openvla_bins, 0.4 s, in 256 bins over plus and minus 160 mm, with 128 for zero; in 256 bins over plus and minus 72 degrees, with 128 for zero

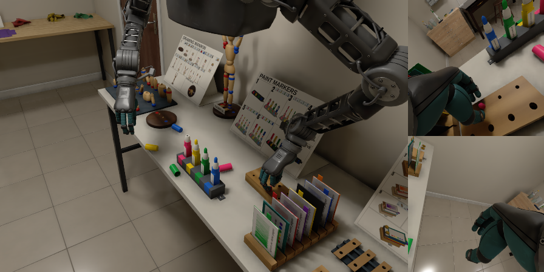R -248 -32 1080, -1 84 55, -5 55 -84, 40, tips 15 19 125, 23 74 125, 6 75 125, -10 40 66. L 232 160 1074, 7 81 58, 84 -36 40, 27, tips 15 -25 124, 23 -68 125, 6 -66 126, -10 -40 66. Base. Camera 1585, 1 -84 -54

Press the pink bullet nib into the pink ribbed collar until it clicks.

128 128 128 128 128 128 108 128 128 128 128 128 128 128 128 128 128 128 128 128 139 134 128 128 128 37 128 124 128 128 134 128 128 135 128 128 128 128 128 128 128
